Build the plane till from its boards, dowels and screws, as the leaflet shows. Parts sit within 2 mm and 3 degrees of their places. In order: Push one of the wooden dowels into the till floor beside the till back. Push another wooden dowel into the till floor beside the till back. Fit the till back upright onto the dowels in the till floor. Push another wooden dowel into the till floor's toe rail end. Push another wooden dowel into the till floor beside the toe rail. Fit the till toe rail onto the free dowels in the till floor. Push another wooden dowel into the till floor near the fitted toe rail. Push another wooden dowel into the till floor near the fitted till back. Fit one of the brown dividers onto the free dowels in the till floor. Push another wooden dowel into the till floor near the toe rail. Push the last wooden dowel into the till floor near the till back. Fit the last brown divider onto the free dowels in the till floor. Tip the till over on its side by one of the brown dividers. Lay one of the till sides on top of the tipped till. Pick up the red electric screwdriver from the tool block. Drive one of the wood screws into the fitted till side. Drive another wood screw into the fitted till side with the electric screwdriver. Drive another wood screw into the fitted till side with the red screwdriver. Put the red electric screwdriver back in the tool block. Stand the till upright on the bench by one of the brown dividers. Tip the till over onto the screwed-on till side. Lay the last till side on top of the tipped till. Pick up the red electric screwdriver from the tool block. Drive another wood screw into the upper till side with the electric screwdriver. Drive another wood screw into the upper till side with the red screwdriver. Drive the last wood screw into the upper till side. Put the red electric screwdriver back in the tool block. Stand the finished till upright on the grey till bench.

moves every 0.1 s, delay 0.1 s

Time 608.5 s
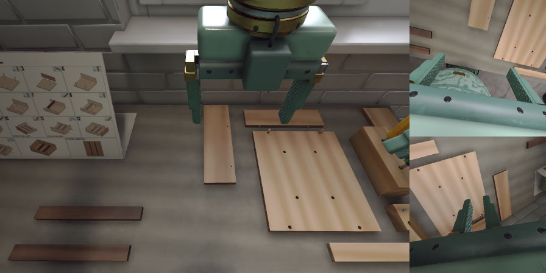C555 R576566291450587500413450502020e640541233 L514550294500600499600500500110e441493295 E500555

hold
hold
hold
B500496500
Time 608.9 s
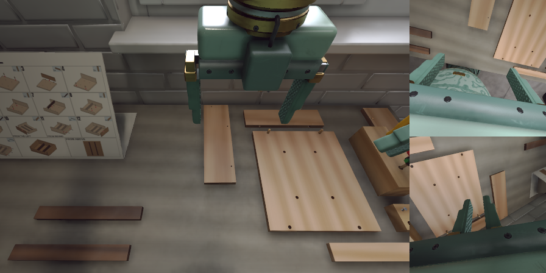C555 R575567292449586501414449499020e640540234 L514550294500600499600500500110e441493295 E500555

B500489500
B500481500
B500473500
B500465500
